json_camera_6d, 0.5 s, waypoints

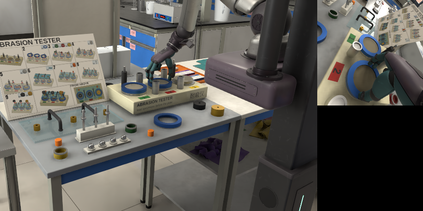R 7 -119 1546, -6 92 39, -91 10 -39, 74, tips 16 1 125, 24 90 125, 7 89 125, -10 40 66, -21 39 59. Base. Camera 584, 6 -92 -39
{"arm": {"position": [0.007, -0.119, 1.546], "rotation": [0.403, 0.377, -0.834, -0.913, 0.104, -0.395], "gripper": 0.074, "thumb": [0.016, 0.001, 0.125], "index": [0.024, 0.090, 0.125], "middle": [0.007, 0.089, 0.125], "ring": [-0.010, 0.040, 0.066], "little": [-0.021, 0.039, 0.059]}, "base": [0.000, 0.000, 0.000]}

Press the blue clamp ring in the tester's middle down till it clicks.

{"arm": {"position": [0.007, -0.122, 1.544], "rotation": [0.409, 0.371, -0.834, -0.911, 0.110, -0.397], "gripper": 0.048, "thumb": [0.015, 0.015, 0.124], "index": [0.024, 0.079, 0.125], "middle": [0.007, 0.078, 0.126], "ring": [-0.010, 0.040, 0.066], "little": [-0.022, 0.039, 0.059]}, "base": [0.000, 0.000, 0.001]}
